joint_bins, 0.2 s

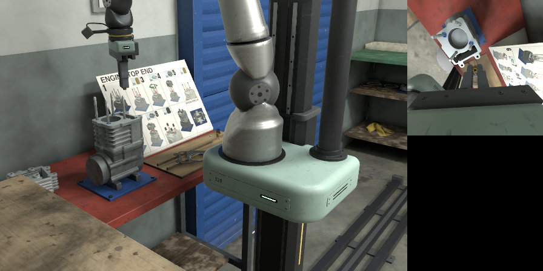R joints 42 9 -41 119 7 55 -62, 112 -390 1022, 0 0 -100, -41 -91 0, 9. Torso joints 501. Base. Camera 806 509 1273, -71 -62 -35, -65 76 -1

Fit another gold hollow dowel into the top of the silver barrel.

122 133 133 118 131 134 139 0 128 128 128 128
